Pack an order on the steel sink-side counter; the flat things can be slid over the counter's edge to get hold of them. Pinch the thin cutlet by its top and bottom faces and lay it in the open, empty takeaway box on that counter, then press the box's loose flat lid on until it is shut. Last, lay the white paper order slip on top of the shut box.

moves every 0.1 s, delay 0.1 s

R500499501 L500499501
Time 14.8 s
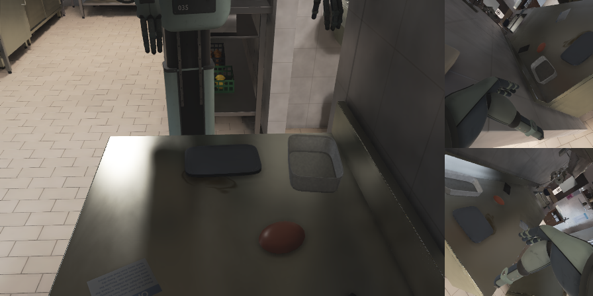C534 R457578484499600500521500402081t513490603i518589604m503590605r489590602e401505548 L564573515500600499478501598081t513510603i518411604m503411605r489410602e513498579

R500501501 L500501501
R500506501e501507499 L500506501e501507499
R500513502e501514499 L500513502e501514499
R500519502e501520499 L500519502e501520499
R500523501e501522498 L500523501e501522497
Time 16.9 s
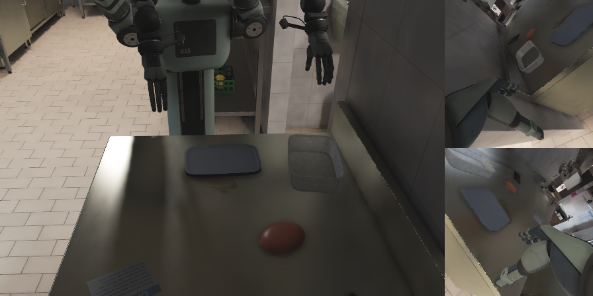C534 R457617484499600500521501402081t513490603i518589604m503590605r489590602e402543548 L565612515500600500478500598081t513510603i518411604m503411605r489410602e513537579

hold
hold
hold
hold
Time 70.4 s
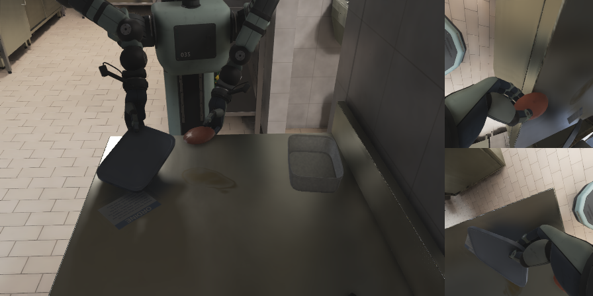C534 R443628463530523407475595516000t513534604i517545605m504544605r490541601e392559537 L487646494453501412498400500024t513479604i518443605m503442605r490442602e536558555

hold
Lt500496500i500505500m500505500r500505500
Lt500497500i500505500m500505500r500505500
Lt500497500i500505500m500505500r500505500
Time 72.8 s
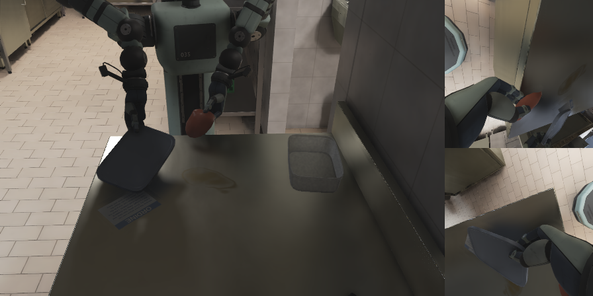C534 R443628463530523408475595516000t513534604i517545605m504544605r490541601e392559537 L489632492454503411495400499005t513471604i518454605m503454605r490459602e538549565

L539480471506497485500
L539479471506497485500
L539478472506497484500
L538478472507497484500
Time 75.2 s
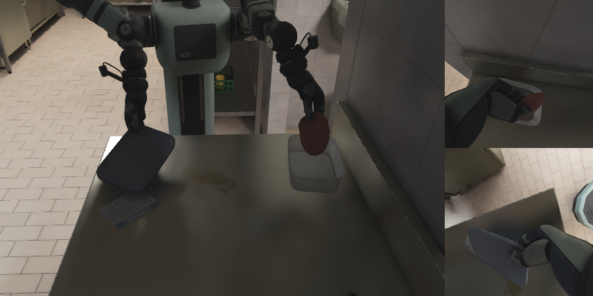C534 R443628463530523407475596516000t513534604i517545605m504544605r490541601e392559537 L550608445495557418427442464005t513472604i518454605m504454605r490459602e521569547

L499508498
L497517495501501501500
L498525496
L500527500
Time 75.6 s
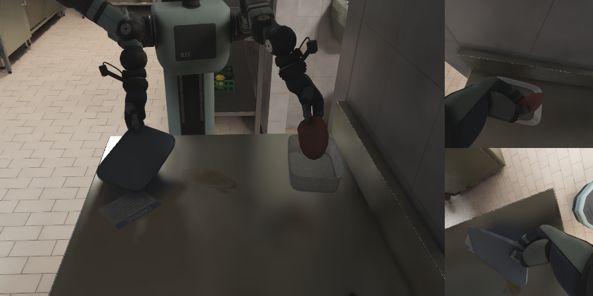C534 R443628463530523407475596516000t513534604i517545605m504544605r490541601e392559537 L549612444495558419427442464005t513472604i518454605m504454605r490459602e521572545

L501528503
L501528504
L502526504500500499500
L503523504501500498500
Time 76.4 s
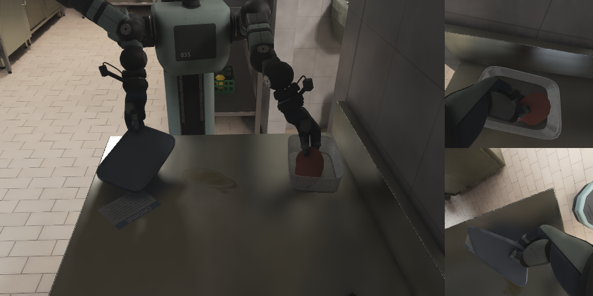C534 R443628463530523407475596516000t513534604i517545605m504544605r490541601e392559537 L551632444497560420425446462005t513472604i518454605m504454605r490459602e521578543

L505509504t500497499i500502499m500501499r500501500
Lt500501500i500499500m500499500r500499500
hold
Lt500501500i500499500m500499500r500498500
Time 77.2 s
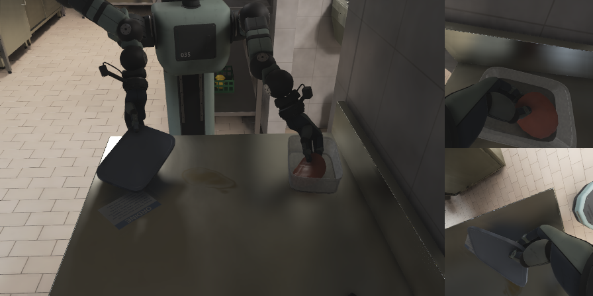C534 R443628463530523407475596516000t513534604i517545605m504544605r490541601e392559537 L553637446499562421422450462010t514474604i518451606m504452605r490457602e521579542

Lt499504500i500494500r500492500
Lt500499500i500499500r500492500
Rt500525488i499483492m500498500r501497498
hold
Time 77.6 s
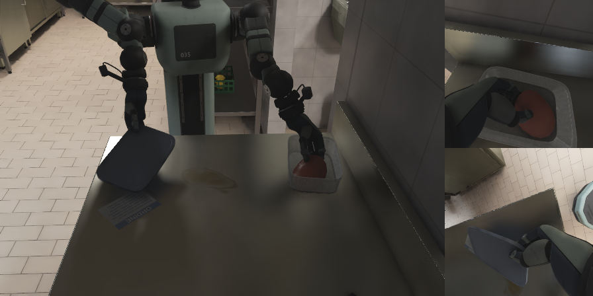C534 R443628463530523407475595516000t513534604i517545605m504544605r490541601e392559537 L553637446499562421422450461025t512480604i518442605m504444605r490446602e521579542

hold
Rt500525487i498485493m500498499
hold
L500498502
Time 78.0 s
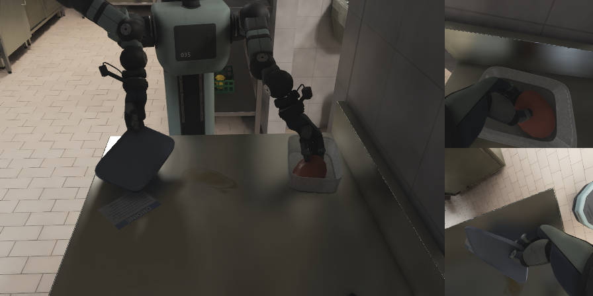C534 R443628463530523407475596516000t513534604i519545605m504544606r490542602e392559537 L553637446499562421422450461022t513478604i518443605m504444605r489443602e521579542

hold
hold
hold
L505496505500500499500
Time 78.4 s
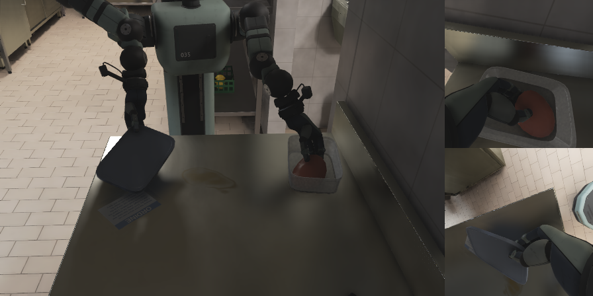C534 R443628463530523407475596516000t513534604i518545605m503544606r490542602e392559537 L553637446499562421422450462022t513478604i518443605m504444605r489443602e521579542

L509492508
L510487509
L509485509
L506479506
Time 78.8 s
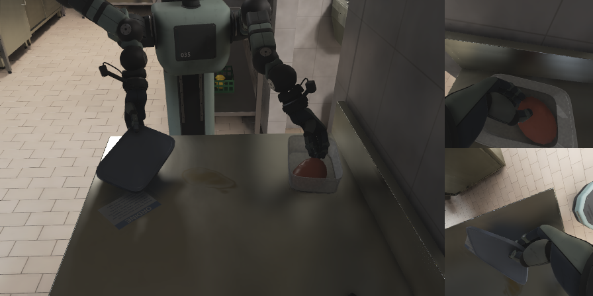C534 R443628463530523407475596516000t513534604i518545605m503544606r490542602e392559537 L556633448500562421422451462022t513478604i518443605m504444605r489443602e522576543

L502473504
L500471509500499502500
L500474517500497505500e499476513
L500480531499495509500e504466521
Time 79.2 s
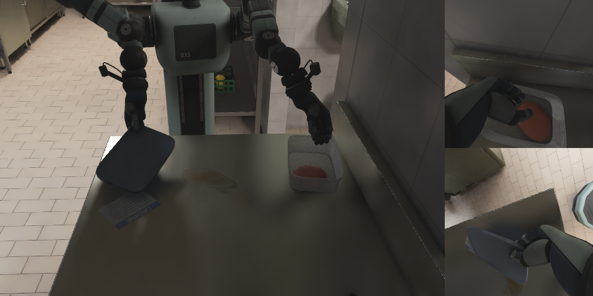C534 R443628463530523407475595516000t513534604i518545605m503544606r490542602e392559537 L557623451499562421423449461022t513478604i518443605m504444605r489443602e522569546

L500486542499494512500
L499489550499493514500
L498491553499493516500
L498493555499493516500
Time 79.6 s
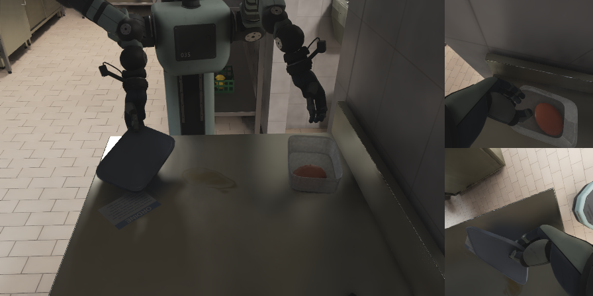C534 R443628463530523407475596516000t513534604i518545605m503544606r490542602e392559537 L557617468496560420437436455022t513478604i518443605m504444605r489443602e527553559

L498493554499492516500
L498493554499492516500
L498493555499492517500e528482548
L498493555499493517500
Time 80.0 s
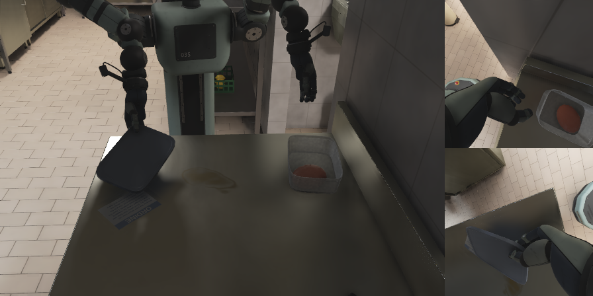C534 R443628463530523408475595516000t513534604i518545605m503544606r490542602e392559537 L556614491491557418460423451022t513478604i518443605m504444605r489443602e538540578

L498494553499493516500e541497551
L497495543499494513500e563517541
L499496533499495510500e568532529
L501496528500496509500e559537521
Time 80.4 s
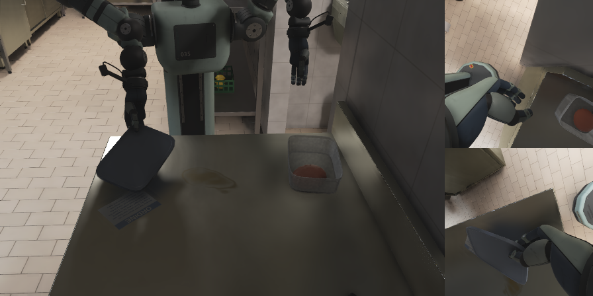C534 R443628463530523407475596516000t513534604i518545605m503544606r490542602e392559537 L554612510487552416482415450022t513478604i518443605m504444605r489443602e557539599

L500497525500496507500e543533516
L499497516500497504500e523520508
Rt501524488m500497499r500497498 Le507507501
L499499501500500500500
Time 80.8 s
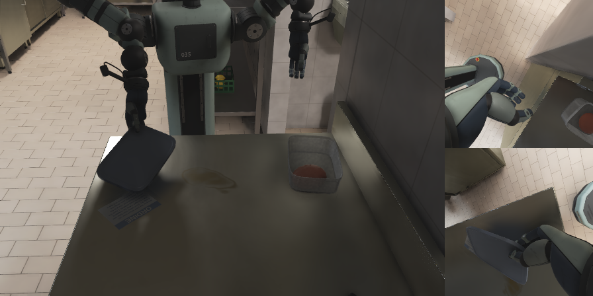C534 R443628463530523407475595516000t513534604i518545605m503544606r490542601e392559537 L555611518487551415491414450022t513478604i518443605m504444605r489443602e576552607

L499500500
hold
hold
hold
hold
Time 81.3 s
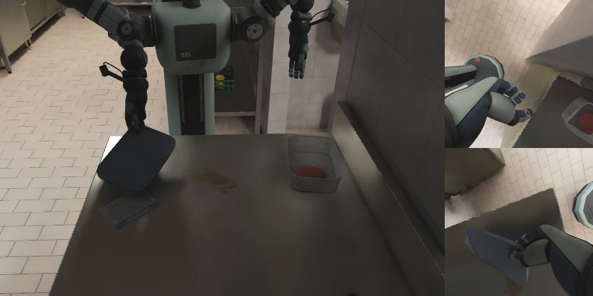C534 R443628463530523407475595516000t513534604i518545605m503544606r489542601e392559537 L554611518487551415491414450022t513478604i518443605m504444605r489443602e576552607

L498499500
hold
hold
hold
R522500502498499499500
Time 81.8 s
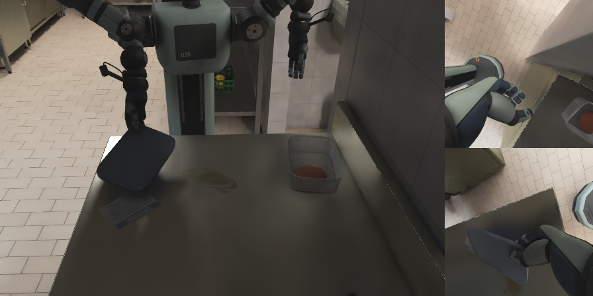C534 R443628463530523407475595516000t513534604i518545605m503544606r489542601e392559537 L554611518487551415491414450022t513478604i518443605m504444605r489443602e576552606

R544501503497497497500
R556501503496496497500 L501500501
R556501503496495497500
R554501503496495497500
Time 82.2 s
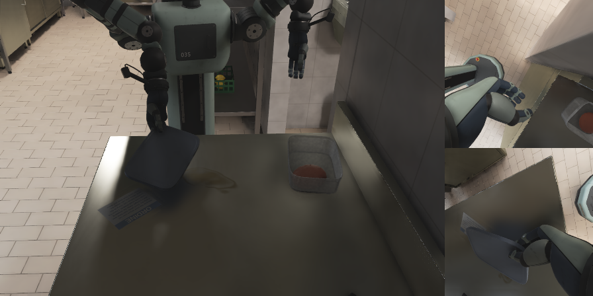C534 R461628463535518408477597511000t513534604i518545605m503544606r489542601e403559533 L554611518487551415491414450022t513478604i518443605m504444605r489443602e576552606

R553500503496495496500
R553500503496495496500
R553500503495495497500
R553500503495495497500
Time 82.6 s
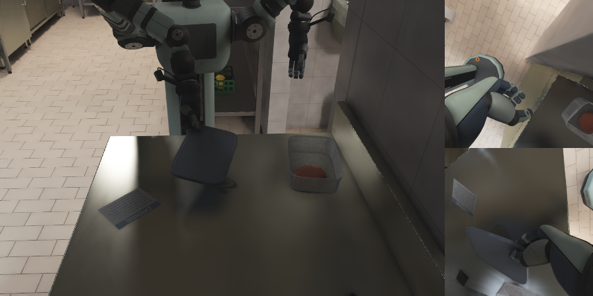C534 R484629463542511410481598503000t513534604i518545605m503544606r489542601e419560530 L554611518487551415491414450022t513478604i518443605m504444605r489443602e576552607

R553500503496495496500m500496498r500498499
R551500503496496496500
R550501503496496497500
R549502503496495497500
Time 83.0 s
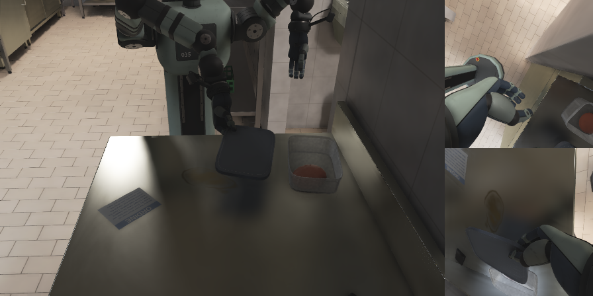C534 R506629464548503412486599496000t513534604i518545605m503544605r489543601e436565529 L554611518487551415491414450022t513478604i518443605m504444605r489443602e576552607

R548502503496495497500e531524498
R546502503496496497500e527532495
R541502502497497498500e524534496
R525501501498498499500e516523498
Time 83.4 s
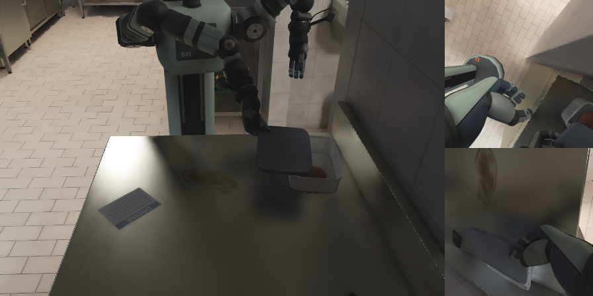C534 R527630465553497415490599490000t513534604i518545605m503544605r489543601e449574528 L554611518487551415491414450022t513478604i518443605m504444605r489443602e576552606

hold
hold
hold
R499499501
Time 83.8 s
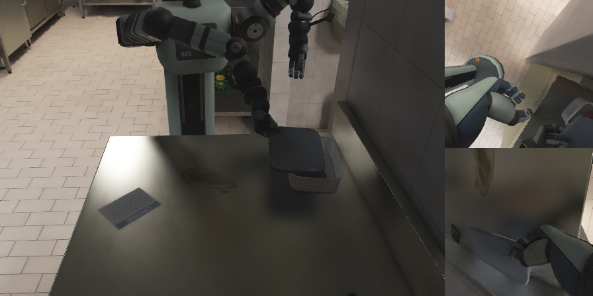C534 R531630465554496416490599489000t513534604i518545605m503544605r489543601e453580528 L554611518487551415491414450022t513478604i518443605m504444605r489443602e576552606

hold
R501501502
R502503502501500500500
R503505502e504511498
